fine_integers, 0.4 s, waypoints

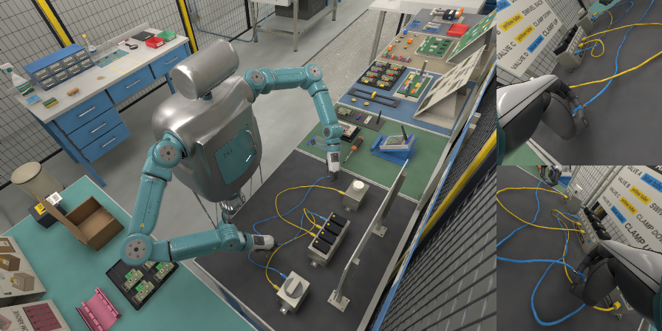R 390 -187 59, 1 7 -100, 72 69 6, 0, tips 18 36 105, 19 56 108, 7 44 63. L 418 281 32, 1 -7 -100, -67 74 -6, 0, tips 18 -36 105, 19 -56 108, 7 -44 63. Base. Camera 712 -499 1056, -49 46 -74, 77 62 -13
39006,-18690,5886,-12272,-28734,-1127,0,1787,3583,10539,1871,5560,10772,652,4446,6311,41783,28103,3161,11249,-29173,1089,0,1790,-3617,10536,1861,-5562,10787,667,-4404,6322,0,0,0

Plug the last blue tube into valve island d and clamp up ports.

42975,-11696,5643,-5593,-30506,-2281,0,2046,5411,9405,2307,3675,9403,653,4453,6309,44339,27558,3539,4974,-30563,2274,0,2079,-5557,9333,2356,-3596,9358,665,-4455,6267,-6,0,0
